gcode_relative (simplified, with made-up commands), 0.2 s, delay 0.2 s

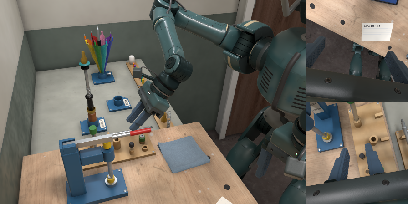R 526 -203 936, 61 -18 -77, -28 -96 0, 30. L 443 224 1030, 0 0 -100, 0 -100 0, 110. Base. Camera 824 343 1440, -46 -68 -57, -83 55 1

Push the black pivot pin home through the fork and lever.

T1 G91 G1 X-0.7 Y-0.3 Z-10.7
